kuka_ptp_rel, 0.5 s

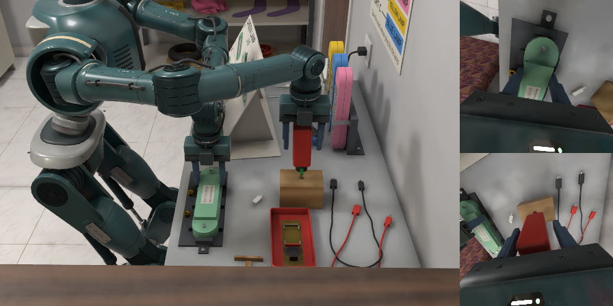R joints 102 32 -106 72 -78 84 -49, 566 -209 952, 0 0 -100, 100 -5 0, 65. L joints 82 -18 -102 73 86 -78 3, 338 -183 824, 0 0 -100, 100 0 0, 52. Torso joints 361. Base. Camera 468 -1212 1638, -6 81 -58, 100 5 -3

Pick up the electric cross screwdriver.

R: GRIP(16.1)
L: GRIP(41.9)
